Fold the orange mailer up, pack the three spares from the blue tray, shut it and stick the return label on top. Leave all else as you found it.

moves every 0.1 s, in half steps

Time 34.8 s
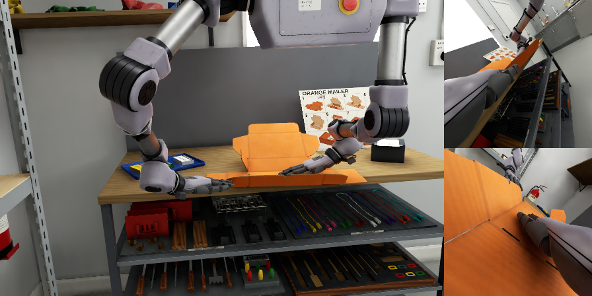C513 R573615554473596496404473496033t556604574i531646593m505658595r479649592l455623584e609543487 L489609506532590529433543439026t555396574i530361602m505349606r480358601l456378585e455509433

Rm500489513r501494508l501497503 L543556475519478480500m500497496
R501518496i499493508m500489514r501492509 L539550479518480481500
Ri499493508m500488514r501492510 L521528489510488490500
Ri499493508m500489512r501491510 L506508497503496497500
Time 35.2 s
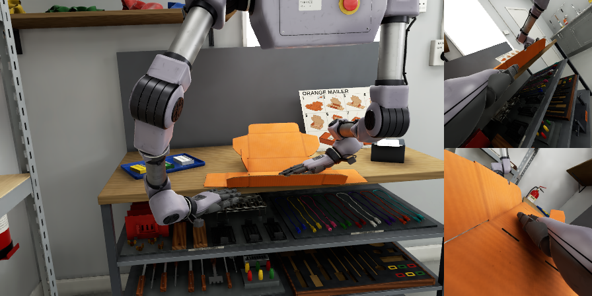C513 R573614554473596496404473495032t556604574i531645594m505657597r480648594l456622585e609543487 L496617503536583542446556437026t555396574i530361602m505349606r480358601l456378585e468519435

Ri499492509m500487514r501491510l501498503
Ri499492509m500487514r501490511 L499500499
Ri499492509r501490511 L504500493499502501500
Ri499492509m500486514r501490512 L527502471495510506500
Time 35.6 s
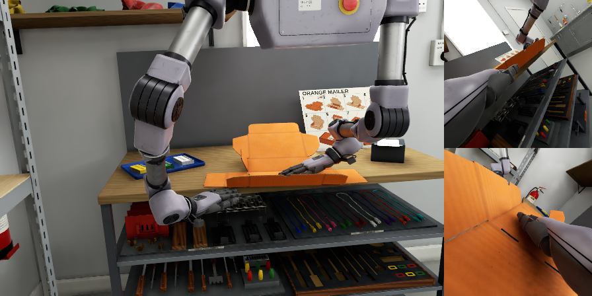C513 R572614554472596496404472495031t556604574i530644596m505656598r480647595l456621586e610543487 L497617502536583541445555437026t555396574i530361602m505349606r480358601l456378585e468519435

Ri499492509m500485515r501489512l500499501 L552502450490518510500
R506522497495496482500i499492508m500485515r501490511 L568502451489522512500
R507522498495492482500i499492508m500485515r501490511 L568500471489522512500
R507522498497490480500i499492508m500485515r501491510 L572498508489524512500
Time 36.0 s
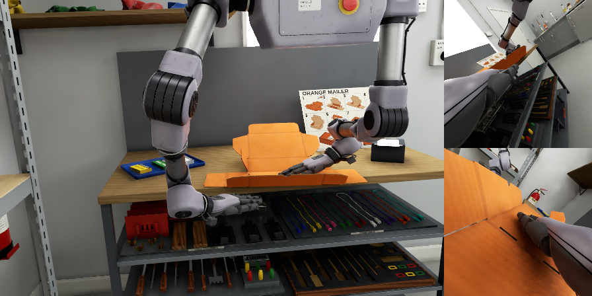C513 R572614554471596495405471493030t556604574i530644596m505655599r480646596l456621587e610543489 L509618494535589531433547443026t555396574i530361602m505349606r480358601l456378585e476517428

R508522497497490480500m500484516l500500499 L577496532489526512500
R508524497497488480500r501489511 L577496535493520510500
R510524495497488480500m500483516l500501499 L580496520495516509500
R510524493497488480500i499491509m500483517l500501499 L582498503496512504500
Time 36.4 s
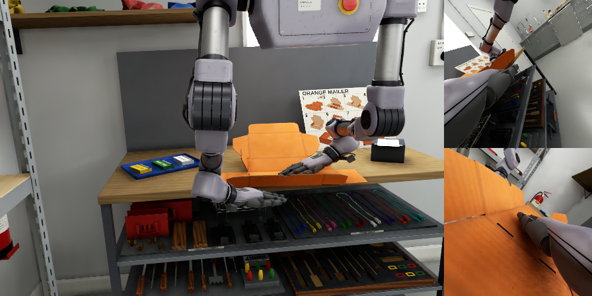C513 R572614556472596494405471486030t556604574i530644596m505655600r480646597l456621586e609543492 L526617500532592521421538452026t555396574i530361602m505349606r480358601l456378585e496522428

R510524493497488480500m500482517r501490510 L576500495
Rm500482517r501489510 L548500493500504500500
hold
Rm500481517r501488511
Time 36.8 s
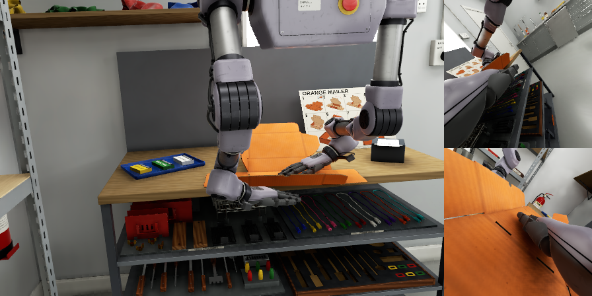C513 R572614557472596492406471483030t556604574i530643597m505655600r480645597l456622585e609543494 L536617500532593519419537454026t555396574i530361602m505349606r480358601l456378585e508522428

Rm500481517
Rm500481517
hold
Rm500481517
Rm500480518r501489511 L501502493
Ri499493507
hold
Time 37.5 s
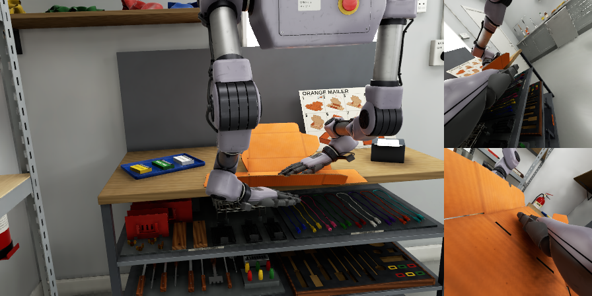C513 R572614557472596492406471483029t556604574i530643597m505654601r480645597l456622585e609543494 L536617499532593519419538454026t555396574i530361602m505349606r480358601l456378585e508522428

Rr501488512
hold
Rm500479518 L474498498
L435496502
Ri499494507m500479519 L407494506500502497500
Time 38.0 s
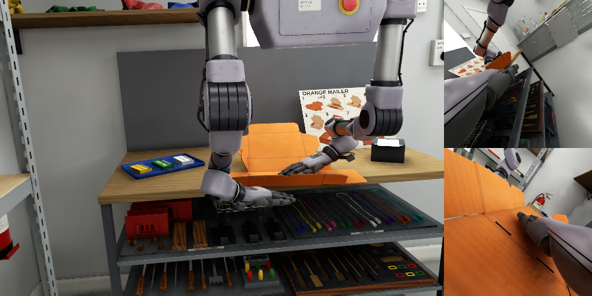C513 R572614557472596492406471483029t556604574i530642598m505654601r480645598l456622585e609543494 L530617500532593519419537454026t555396574i530361602m505349606r480358601l456378585e501522428

L400494507501502496500
L398496506
Ri499495506m500478519 L400496504501502499500
L400494507501504499500
